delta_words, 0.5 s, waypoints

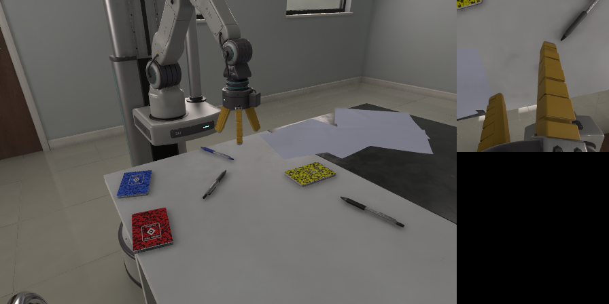R 20 348 811, 0 100 0, -86 0 -52, 101. Camera 1173, -1 44 90, 100 3 0

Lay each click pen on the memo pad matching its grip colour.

R left 96 down 29 away 43 ccw 18 close 40
